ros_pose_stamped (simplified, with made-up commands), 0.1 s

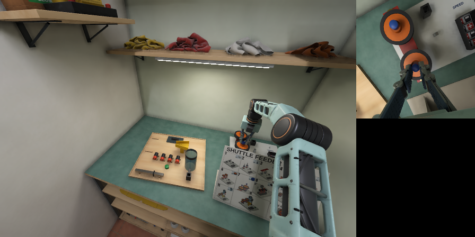R 733 -30 161, 14 -3 -99, -18 -98 0, 19. Base. Camera 2 165 756, 78 28 -56, 33 -94 0
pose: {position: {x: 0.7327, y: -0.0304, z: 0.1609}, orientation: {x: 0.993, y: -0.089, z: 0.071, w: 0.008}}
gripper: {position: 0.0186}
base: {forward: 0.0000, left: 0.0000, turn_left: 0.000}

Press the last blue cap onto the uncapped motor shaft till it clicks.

pose: {position: {x: 0.7328, y: -0.0303, z: 0.1464}, orientation: {x: 0.994, y: -0.088, z: 0.070, w: 0.008}}
gripper: {position: 0.0000}
base: {forward: -0.0001, left: 0.0001, turn_left: 0.000}
